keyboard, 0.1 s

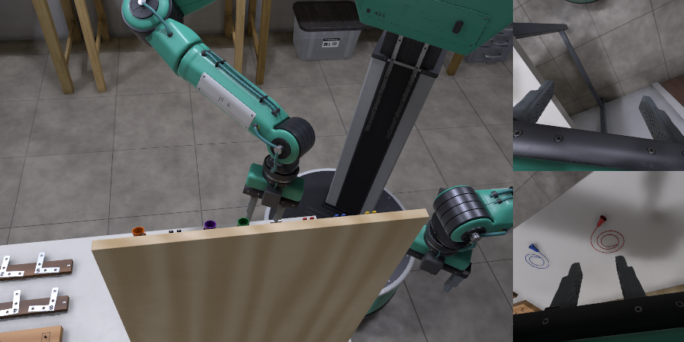R 64 793 522, -19 96 -21, 97 14 -21, 44. L 376 798 415, 0 100 0, 90 0 -44, 110. Base. Camera 923, 5 77 64, 100 -7 0

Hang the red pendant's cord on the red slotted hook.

R> d1 f14 w3 i1 e8 l3
